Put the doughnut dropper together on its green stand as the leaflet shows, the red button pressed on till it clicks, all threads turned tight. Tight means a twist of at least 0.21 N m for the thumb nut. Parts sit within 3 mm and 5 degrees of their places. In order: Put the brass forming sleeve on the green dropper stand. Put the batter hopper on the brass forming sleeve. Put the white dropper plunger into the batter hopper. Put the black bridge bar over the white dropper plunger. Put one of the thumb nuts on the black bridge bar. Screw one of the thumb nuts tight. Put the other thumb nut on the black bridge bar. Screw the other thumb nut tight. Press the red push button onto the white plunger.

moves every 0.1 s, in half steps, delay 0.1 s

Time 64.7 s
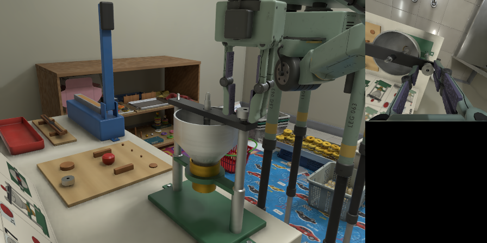C518 R525530360500600500587500450034e603501393

R498500501498390501500
R500500500500394500500
R499500503500390500500
R499500503501390502500e505470515
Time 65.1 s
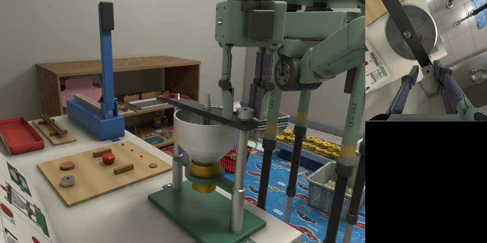C518 R525530360500600500596500529034e603496395

R498498501501392502500
R500498500500390500500e499494503
R500500500500390500500
R500502500500392500500e501506497
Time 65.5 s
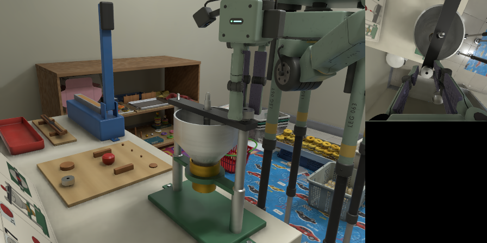C518 R524530360500600500546500589034e603492398

R500500500500392500500
R500500500500390500500e499502498
R502500499499390498500e499502498
R500500500500390500500e500498500
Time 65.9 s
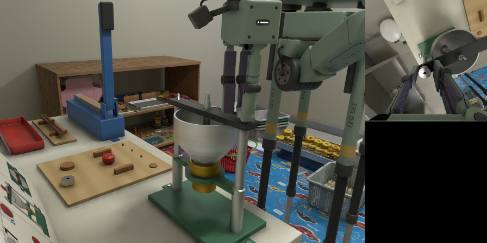C518 R525530360500600500469500595034e604492398

R500500500500388500500e500502500
R501500502500392500500
R499500503500392500500e499504498
R497500503500392500500
